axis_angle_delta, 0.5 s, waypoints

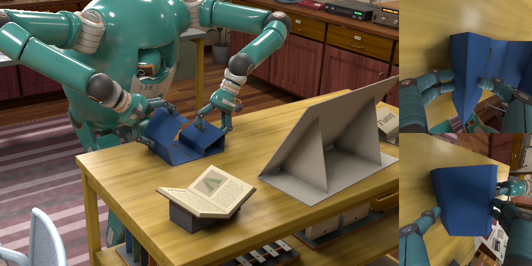R 387 -212 97, 18 74 -65, 17 63 76, 94, tips 0 -56 145, 12 55 146, -12 55 146. L 425 -55 34, -12 -50 -86, -22 -83 51, 35, tips 0 28 127, 12 -24 130, -12 -24 130. Base. Camera 1357 -1132 687, -61 68 -41, 74 67 1

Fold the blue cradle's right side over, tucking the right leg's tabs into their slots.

right position: 0.5 2.1 -3.1; rotation: -0.97 0.26 0.02 18.3; gripper: 9.1; thumb: 0.0 0.0 0.0; index: 0.0 -0.1 0.1; middle: 0.0 -0.2 0.1
left position: -0.1 0.0 -0.8; rotation: 0.98 0.19 -0.05 0.7; gripper: 1.9; thumb: 0.0 -0.4 0.1; index: 0.0 0.2 -0.1; middle: 0.0 0.2 0.0
base: 0.0 0.0 0.0
